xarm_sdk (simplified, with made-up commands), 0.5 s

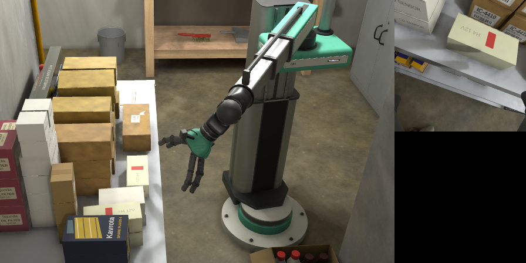R 681 -691 1027, -7 -62 -78, -96 -18 23, 126, tips 18 -92 134, 18 92 135, -18 92 135, -18 -92 135. Camera 1831 -974 1962, -79 24 -56, 26 96 4
arm.set_servo_cartesian([680.6, -691.1, 1026.7, 163.3, -35.7, -69.6])
arm.set_gripper_position(850)
arm.move_thumb(18.4, -92.0, 134.5)
arm.move_index(18.4, 91.8, 134.8)
arm.move_middle(-18.4, 91.7, 134.8)
arm.move_ring(-18.4, -91.7, 134.8)

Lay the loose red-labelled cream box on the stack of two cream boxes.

arm.set_servo_cartesian([647.5, -729.1, 1043.6, 178.3, -44.6, -96.4])
arm.move_thumb(18.4, -92.2, 134.3)
arm.move_index(18.4, 92.1, 134.6)
arm.move_middle(-18.4, 92.1, 134.6)
arm.move_ring(-18.4, -92.0, 134.6)
